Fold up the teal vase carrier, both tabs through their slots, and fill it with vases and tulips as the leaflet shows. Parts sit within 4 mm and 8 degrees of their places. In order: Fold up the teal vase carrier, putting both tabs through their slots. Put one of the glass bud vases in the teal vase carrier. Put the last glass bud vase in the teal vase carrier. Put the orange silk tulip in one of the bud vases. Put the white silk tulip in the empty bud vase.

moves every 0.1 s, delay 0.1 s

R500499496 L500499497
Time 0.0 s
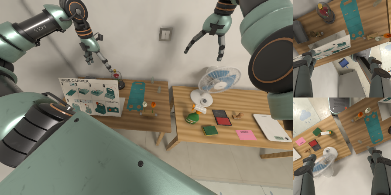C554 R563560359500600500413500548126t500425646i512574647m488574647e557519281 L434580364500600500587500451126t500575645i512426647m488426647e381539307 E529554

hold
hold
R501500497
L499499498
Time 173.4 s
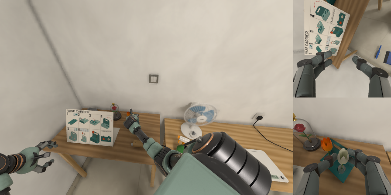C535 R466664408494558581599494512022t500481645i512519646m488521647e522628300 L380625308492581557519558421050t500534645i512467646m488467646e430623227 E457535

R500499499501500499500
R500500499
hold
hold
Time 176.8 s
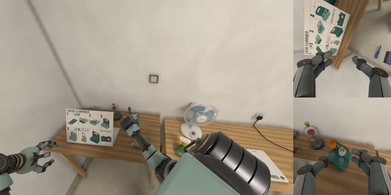C535 R467646394495557582599493512046t500468645i512531646m488531647e523632289 L380625308492581557519558421050t500534645i512467646m488467646e430623228 E457535

hold
hold
hold
hold
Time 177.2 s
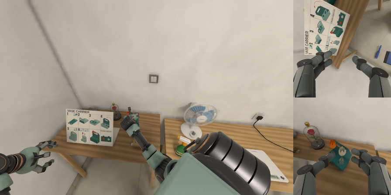C535 R467646394495557582599493512046t500468645i512531646m488531647e523632289 L380625308492581557519558421050t500534645i512467646m488467646e430623228 E457535

done
